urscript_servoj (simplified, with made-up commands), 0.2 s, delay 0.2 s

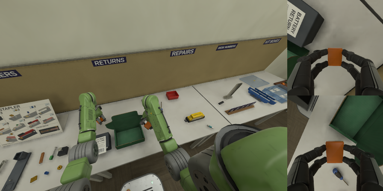R joints -6 -28 74 68 116 152 88, 442 -161 146, 0 0 -100, 82 57 -1, 39, tips 19 -28 146, 18 27 145, -18 26 145, -18 -29 146. L joints 0 22 30 55 129 135 -16, 603 200 114, 0 0 -100, 82 57 0, 31, tips 18 23 145, 18 -24 145, -18 -24 146, -18 23 145. Torso joints 758. Base. Camera 112 -23 807, 68 -20 -71, -28 -96 0
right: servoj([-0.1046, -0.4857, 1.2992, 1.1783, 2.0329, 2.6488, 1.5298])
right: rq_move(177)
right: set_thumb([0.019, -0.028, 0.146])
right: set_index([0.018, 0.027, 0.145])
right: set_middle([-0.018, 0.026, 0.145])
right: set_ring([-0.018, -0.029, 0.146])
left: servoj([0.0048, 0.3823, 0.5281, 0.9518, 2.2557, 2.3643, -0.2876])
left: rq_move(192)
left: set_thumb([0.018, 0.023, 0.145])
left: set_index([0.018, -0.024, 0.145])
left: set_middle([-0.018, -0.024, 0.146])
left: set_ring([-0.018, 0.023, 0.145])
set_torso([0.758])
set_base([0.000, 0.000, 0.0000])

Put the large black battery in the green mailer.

right: servoj([-0.2104, -0.4546, 1.2662, 1.1654, 2.0598, 2.6151, 1.4789])
right: rq_move(208)
right: set_thumb([0.019, -0.007, 0.139])
right: set_index([0.018, -0.003, 0.133])
right: set_middle([-0.018, -0.004, 0.133])
right: set_ring([-0.018, 0.001, 0.136])
left: servoj([0.0054, 0.3977, 0.4951, 0.9753, 2.2450, 2.3798, -0.0650])
left: rq_move(223)
left: set_thumb([0.018, 0.001, 0.136])
left: set_index([0.018, 0.008, 0.131])
left: set_middle([-0.018, 0.008, 0.132])
left: set_ring([-0.018, -0.009, 0.131])
